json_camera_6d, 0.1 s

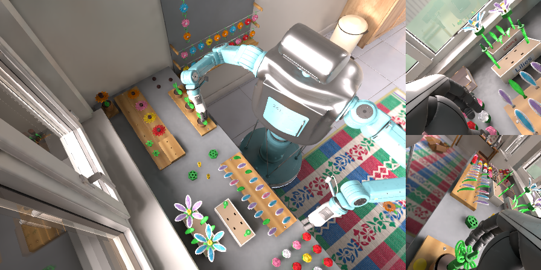R -6 -106 1334, 4 47 88, 34 83 -45, 38, tips 15 19 124, 24 71 126, 6 72 126. L 422 334 990, 3 47 88, 79 -55 26, 28, tips 15 -25 124, 24 -68 126, 6 -68 125. Base. Camera 1248, -3 -47 -88
{"right": {"position": [-0.006, -0.106, 1.334], "rotation": [0.941, -0.315, 0.127, 0.337, 0.827, -0.449], "gripper": 0.038, "thumb": [0.015, 0.019, 0.124], "index": [0.024, 0.071, 0.126], "middle": [0.006, 0.072, 0.126]}, "left": {"position": [0.422, 0.334, 0.990], "rotation": [-0.610, -0.692, 0.387, 0.792, -0.552, 0.261], "gripper": 0.028, "thumb": [0.015, -0.025, 0.124], "index": [0.024, -0.068, 0.126], "middle": [0.006, -0.068, 0.125]}, "base": [0.000, 0.000, 0.000]}

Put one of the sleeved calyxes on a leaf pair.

{"right": {"position": [-0.006, -0.107, 1.332], "rotation": [0.941, -0.315, 0.127, 0.337, 0.827, -0.449], "gripper": 0.044, "thumb": [0.015, 0.015, 0.124], "index": [0.024, 0.076, 0.126], "middle": [0.006, 0.076, 0.126]}, "left": {"position": [0.421, 0.334, 0.990], "rotation": [-0.610, -0.692, 0.387, 0.792, -0.552, 0.261], "gripper": 0.028, "thumb": [0.015, -0.025, 0.125], "index": [0.024, -0.068, 0.126], "middle": [0.006, -0.068, 0.125]}, "base": [0.000, 0.000, 0.000]}
